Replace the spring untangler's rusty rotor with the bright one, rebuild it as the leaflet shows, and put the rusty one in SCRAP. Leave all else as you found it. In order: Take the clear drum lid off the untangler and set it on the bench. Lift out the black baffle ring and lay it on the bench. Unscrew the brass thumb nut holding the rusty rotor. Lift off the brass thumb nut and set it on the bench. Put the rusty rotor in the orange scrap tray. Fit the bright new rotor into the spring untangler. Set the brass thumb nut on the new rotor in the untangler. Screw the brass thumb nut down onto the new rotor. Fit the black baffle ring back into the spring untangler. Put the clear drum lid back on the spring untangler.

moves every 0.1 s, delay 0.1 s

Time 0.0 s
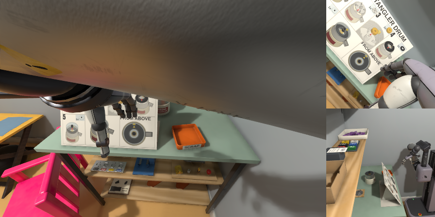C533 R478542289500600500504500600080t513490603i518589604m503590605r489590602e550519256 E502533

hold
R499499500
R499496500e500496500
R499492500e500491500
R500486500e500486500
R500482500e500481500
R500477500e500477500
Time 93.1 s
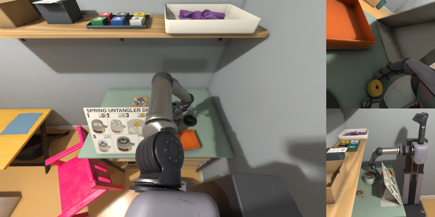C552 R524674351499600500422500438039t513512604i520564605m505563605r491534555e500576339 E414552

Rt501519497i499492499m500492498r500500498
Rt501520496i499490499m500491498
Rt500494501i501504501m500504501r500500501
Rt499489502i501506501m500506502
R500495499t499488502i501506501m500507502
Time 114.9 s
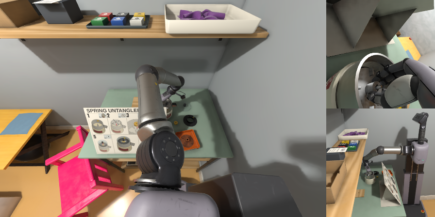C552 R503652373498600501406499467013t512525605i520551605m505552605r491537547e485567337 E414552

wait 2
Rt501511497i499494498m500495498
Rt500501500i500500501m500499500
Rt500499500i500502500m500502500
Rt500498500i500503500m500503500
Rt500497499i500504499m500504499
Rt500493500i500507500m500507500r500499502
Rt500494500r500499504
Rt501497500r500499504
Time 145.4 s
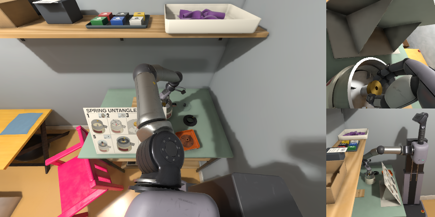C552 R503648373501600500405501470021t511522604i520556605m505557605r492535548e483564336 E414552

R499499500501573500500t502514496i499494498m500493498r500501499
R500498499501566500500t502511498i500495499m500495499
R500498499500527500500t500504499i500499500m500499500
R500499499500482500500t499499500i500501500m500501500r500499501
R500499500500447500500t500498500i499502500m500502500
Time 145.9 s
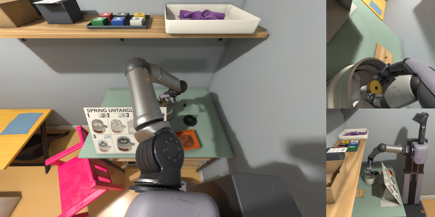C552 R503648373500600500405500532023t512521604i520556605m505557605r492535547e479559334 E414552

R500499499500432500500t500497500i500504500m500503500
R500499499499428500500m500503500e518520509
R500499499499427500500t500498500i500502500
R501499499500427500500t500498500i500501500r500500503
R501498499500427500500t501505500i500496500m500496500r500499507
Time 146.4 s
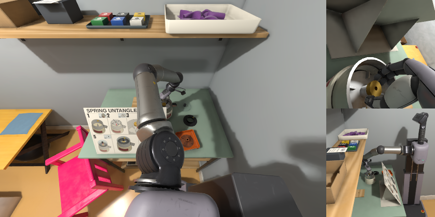C552 R503648373500600500422500438030t512518604i520560605m505561605r492534549e484567337 E414552

R501498499500427500500t501505500
R499498500499434500500t501502500i500498500m500498500
R499499499499473500500t500504499i500499500
R499499499500518500500t500510498i499497499m500497499r500500498e509499502
R500499498500553500500t500512497i499496499m500496498
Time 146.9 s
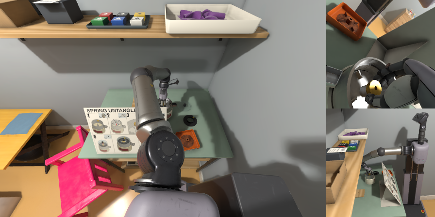C552 R503648373500600500474500404023t513522604i520557605m505558605r492534555e482569336 E414552

R500499498500568500500t500506498i500498499m500498499r500500497
R500499498500572500500t502507498i500497499m500498499
R499499498500574500500t503508498m500497499r500500498
R499498499500574500500t503510498i499497499r500500498e494481495
R499498499500575500500t503512497i499496499m500496499r500500498
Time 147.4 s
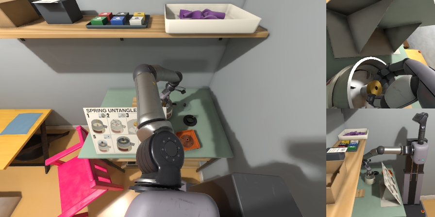C552 R503648373500600500405500469022t511522604i520556605m505557604r492534551e483565336 E414552

R499498499501575500500r500500498
R500498499501567500500t502509498i500497499m500497499
R500498499500528500500t501503500i500499500m500499500r500500501
R499499499500483500500t500499500i500501500m500501500
R500499499500449500500t500498500i500502500m500502500e516517509
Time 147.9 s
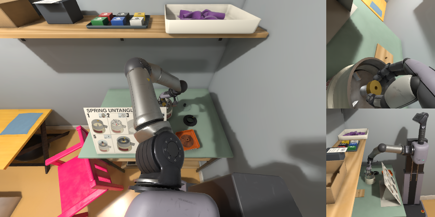C552 R503648373500600500405500531023t512521604i520557605m505557605r492534550e479559334 E414552

R500499499500433500500t500498500i500503500m500503500
R501499499500428500500i500502500
R500499499500427500500
R500499499499427500500t500498500i500501500m500501500r500500501
R500498499499427500500t501504500i500498501m500497501r500500505e500512501
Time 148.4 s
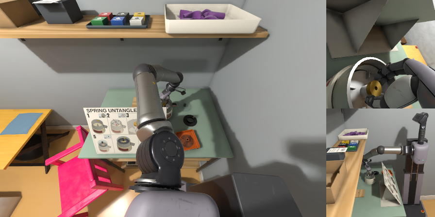C552 R503648373500600500422500437028t512519604i520559605m505560605r492534551e484567337 E414552

R501498499500427500500i500497501m500496501
R500498499500434500500i500496500m500496500
R499499499500473500500t500503499i500500499m500500499
R499499499500518499500t500508498i499499499m500498498r500500498
R500499499500553500500t500509497i499498499m500497498e517497504
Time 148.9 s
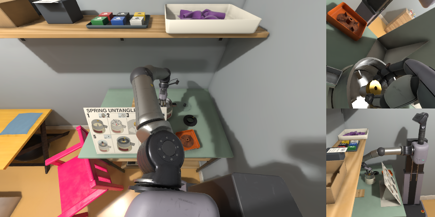C552 R503648373500600500474500404023t513521604i520557605m505557605r492534555e481569336 E414552

R501499499500568500500t499505499i500499500m500499500r500500497
R500499498500573500500t501505499i500498500m500499500
R499499498500574500500t502506499m500498500r500500498
R499499499500574500500t503508498i499497499m500497499r500500498e494482495
R499499499501574500500t503510498i499497499m500496499r500500498
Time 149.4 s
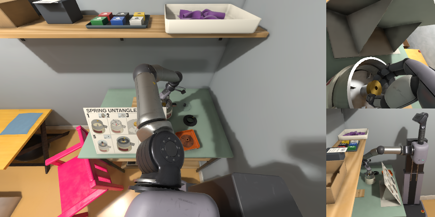C552 R503648373501600500405501469022t512522604i520557605m505557605r492534552e483564336 E414552

R499498499501574500500t503512497i499496499r500500498
R500498499500567500500t502509498i500497499m500497499
R500498499500528500500t500503500i500499500m500499500r500500501
R499499499500483500500t500499500i500501500m500501500e507506504
R499499499500448500500t500497500i500502500m500502500
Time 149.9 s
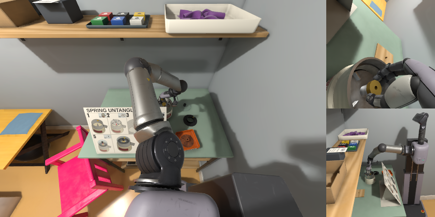C552 R503647373500600500405500532023t512521604i520557605m505557605r492534551e479559334 E414552

R500499499500433500500t500497500i500503500m500503500
R501499499500428500500i500502500
R501499499500427500500
R500499499499427500500t500499500i500501500m500502500r500500502e508516504
R500498499499427500500t501505500i500498500m500496500r500500504
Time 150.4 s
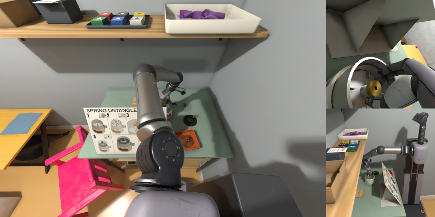C552 R503648373500600500422500438029t512518604i520560605m505560605r492534552e484567337 E414552

R500498499499427500500i500497500
R500498499500430500500
R499499499500450500500t500502500i500501501m501500500
R500499499499472500500t500507498i500499500m500498499r500500499
R500499499t500512497i499496499m500495498r500500497
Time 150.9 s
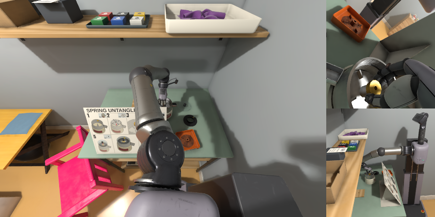C552 R503647373500600500494500400024t514521605i520558605m505557605r492534555e479569336 E414552

Rt499510497i500497499m500496498
Rt499508498
Rm500496499r500500498
R500499498501513500500r500500498
R500499498501535500500r500500498e516497503
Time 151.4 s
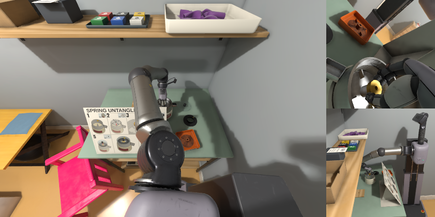C552 R503647373500600500494500400022t514522604i520557605m505557605r492534551e479569336 E414552

R500499498501555500500
R500499498500568500500r500500498
R499499498500572500500
R499499499500573500500
R499498499500574500500t501511497m500495498r500501499e497483496
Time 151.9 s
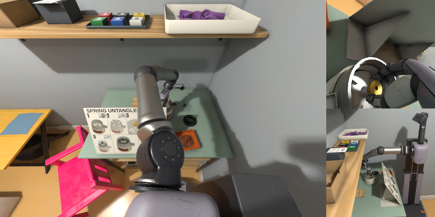C552 R503648373501600500419500442022t512522604i520557605m505557605r492534549e484567337 E414552

R499498499500574500500t502512497i499497500m500494498
R499498499501574500500t502513497
R499499500501573500500t502514496i499496499m499492497r500501499
Rt501507498i500498499m500496499
R499499500500504500500t499500500i501500500m500501500r500499500
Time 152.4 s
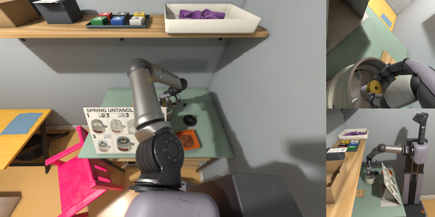C552 R503647373500600500405500531021t513523604i520556605m505557605r492535548e480560334 E414552

R500499500500463500500t499498500i500502500m500502500r500499501e511511506
R500499500500438500500t500498500i500503500m500503500
R501499499500429500500t499498500i500504500m500503500
R500499498499426500500i500502500
R500498498499426500500e510517505
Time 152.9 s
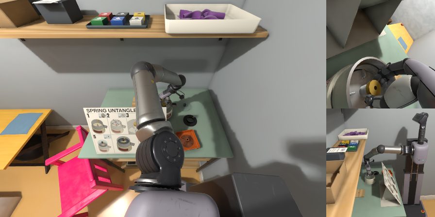C552 R502648373500600500406500465029t512519604i520560605m505560605r492534548e483565336 E414552

R501498499499426500500t500499500m500501500r500500503
R501499499500427500500t501505500i500496500m500496500r500499507
R501499500500427500500
R499499499500452500500i500496500m500496500r500500504
R499498499500496500500t500504499i499500500m500499500
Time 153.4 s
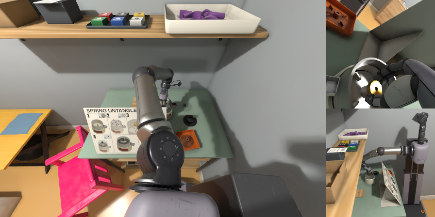C552 R503648373500600500478500402024t514521605i520557605m505558605r492533555e481569336 E414552

R499499499500537500500t500509498i499498500m500498499r500501498e514498503
R500499499500562500500t500515496i499495499m500496498r500500497
R500499498500571500500t501514496
R500499498500574500500t502514496i499493498m499493498r500500498
R499498498500574500500r500500498
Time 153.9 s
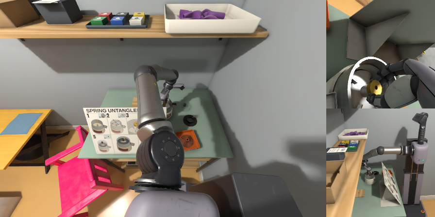C552 R503648373501600500419501441021t511523604i520556605m505557605r492534552e484566336 E414552

R499498499500575500500r500500498e492480494
R499498499500575500500r500500498
R499498499501575500500
R500498499501550500500t502508498i500497499m500498499
R500498499500505500500t499500500i500500501m500501500r500500501
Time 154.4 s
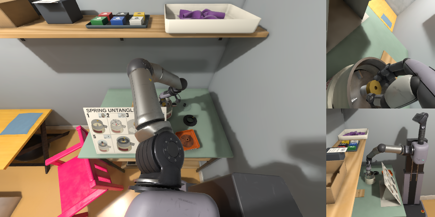C552 R503647373500600500407500536021t511522604i520556605m505556605r492534550e479558334 E414552

R500499499500463500500t500499500i500502500m500502500
R500499499500438500500t500497500i500503500m500503500
R500499499500429500500t500498500i500504500m500503500e517520509
R500499499499427500500i500502500
R500499499499427500500
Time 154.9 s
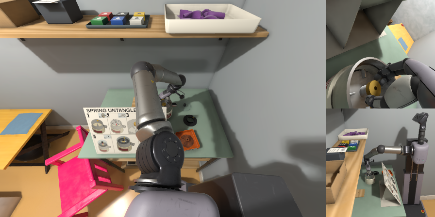C552 R502648373500600500407500464029t511519605i520560605m505560605r492534551e483564336 E414552

R501499499500427500500t500499500r500500501
R501499499500427500500t501505500i500496500m501496500r500500505
R500498499500427500500e487505498
R499498499499452500500t501504500
R499498499500496500500t501505499m500499500
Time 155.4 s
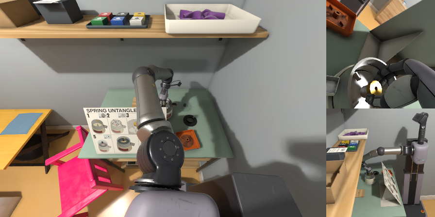C552 R503648373500600500478500402024t513521605i520557605m505557605r492534555e481569336 E414552

R500499499500537500500t500510497i500497499m500498499r500500498
R500499499500562500500t500515495i499494498m500496498
R500499498500571500500t500514496m500495498r500500497
R499499498500574500500t502514496i499494498m499494498e502487498
R499498499500574500500i499494499r500500498
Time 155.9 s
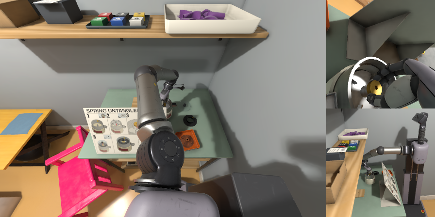C552 R503648373501600500419500441021t511523604i520556605m505557605r492534553e484567337 E414552

R499498499500575500500r500500498
R499498499500550500500t501507498i500497499m500497499r500500499
R499498499500505500500t499500500i500500499m501500500r500500501
R499499499500463500500t500499500i500502500m501502500e509509504
R500499499500438500500t500498500i500503500m500504500
